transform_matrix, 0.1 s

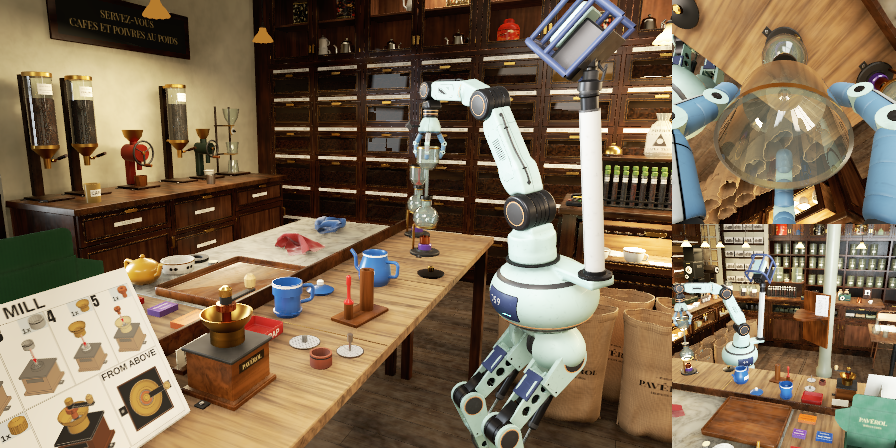R 82 -493 407, 2 0 -100, -54 -84 -1, 84, tips 0 -52 146, 44 25 147, -42 24 146. Base. Camera 991 1306 536, -27 -94 -20, -96 28 0
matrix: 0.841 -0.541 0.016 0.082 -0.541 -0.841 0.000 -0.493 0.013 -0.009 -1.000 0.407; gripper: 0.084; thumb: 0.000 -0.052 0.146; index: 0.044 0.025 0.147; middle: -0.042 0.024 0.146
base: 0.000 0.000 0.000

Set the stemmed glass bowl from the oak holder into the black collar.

matrix: 0.841 -0.541 0.016 0.082 -0.541 -0.841 0.000 -0.493 0.014 -0.009 -1.000 0.390; gripper: 0.070; thumb: 0.000 -0.030 0.143; index: 0.014 0.009 0.139; middle: -0.012 0.009 0.137
